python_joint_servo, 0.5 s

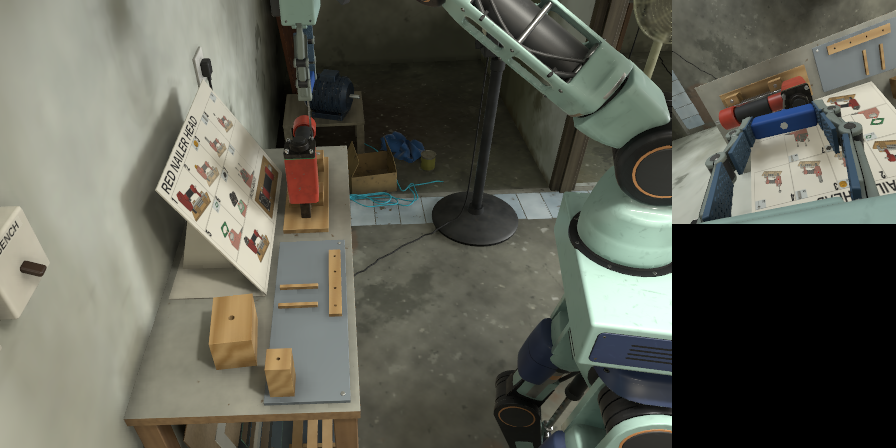R joints 7 52 -54 61 40 84 121, 556 -323 326, 0 -1 -100, -12 99 -1, 75. Torso joints 438. Base. Camera 293 633 783, 17 -75 -64, -98 -19 -4
arm.servo_j([0.115, 0.914, -0.939, 1.057, 0.694, 1.459, 2.118])
arm.gripper.move(0.075)
torso.move(0.438)
base.move(0.000, 0.000, 0.000)

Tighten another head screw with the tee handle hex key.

arm.servo_j([0.133, 0.893, -0.898, 1.046, 0.658, 1.462, 1.931])
arm.gripper.move(0.065)
